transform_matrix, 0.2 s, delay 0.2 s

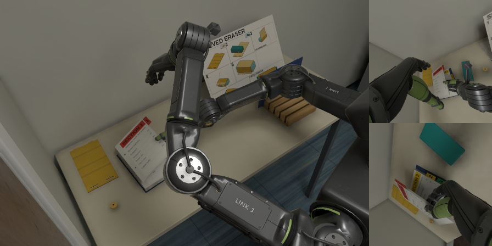R 640 127 923, 56 80 -22, 14 -35 -93, 1, tips 15 38 124, 20 55 125, 4 53 124, -13 49 121, -27 51 109. L 572 95 1179, 0 0 -100, -100 0 0, 96, tips 15 12 123, 21 -106 124, 4 -106 125, -13 -107 122, -28 -104 102. Base. Camera 43 564 1748, 51 -48 -72, -74 -67 -7
right matrix: 0.820 0.136 0.555 0.640 -0.484 -0.352 0.801 0.127 0.305 -0.926 -0.223 0.923; gripper: 0.001; thumb: 0.015 0.038 0.124; index: 0.020 0.055 0.125; middle: 0.004 0.053 0.124; ring: -0.013 0.049 0.121; little: -0.027 0.051 0.109
left matrix: 0.000 -1.000 -0.002 0.572 -1.000 0.000 0.000 0.095 0.000 0.002 -1.000 1.179; gripper: 0.096; thumb: 0.015 0.012 0.123; index: 0.021 -0.106 0.124; middle: 0.004 -0.106 0.125; ring: -0.013 -0.107 0.122; little: -0.028 -0.104 0.102
base: 0.000 0.000 0.000

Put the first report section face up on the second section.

right matrix: 0.813 0.140 0.565 0.641 -0.493 -0.350 0.797 0.128 0.309 -0.926 -0.215 0.919; gripper: 0.000; thumb: 0.014 0.060 0.115; index: 0.021 0.044 0.120; middle: 0.004 0.049 0.123; ring: -0.012 0.048 0.120
left matrix: 0.000 -1.000 -0.002 0.572 -1.000 0.000 0.001 0.094 -0.001 0.002 -1.000 1.179
